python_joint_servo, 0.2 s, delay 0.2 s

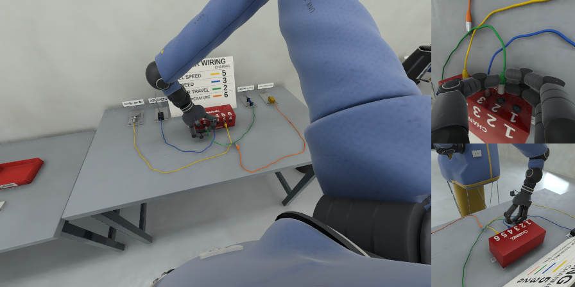R joints 119 18 -132 113 -78 16 87, 671 -210 893, -6 -43 -90, 5 90 -44, 6, tips 0 -16 158, 15 12 160, -15 14 160. Torso joints 622. Camera 130 -34 1436, 62 -25 -74, -38 -93 0
arm.servo_j([2.073, 0.310, -2.300, 1.968, -1.354, 0.272, 1.510])
arm.gripper.move(0.006)
arm.move_thumb(0.000, -0.016, 0.158)
arm.move_index(0.015, 0.012, 0.160)
arm.move_middle(-0.015, 0.014, 0.160)
torso.move(0.622)

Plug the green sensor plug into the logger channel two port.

arm.servo_j([2.084, 0.286, -2.326, 1.947, -1.334, 0.297, 1.515])
arm.gripper.move(0.000)
arm.move_thumb(0.000, -0.003, 0.151)
arm.move_index(0.015, 0.001, 0.154)
arm.move_middle(-0.015, 0.003, 0.154)
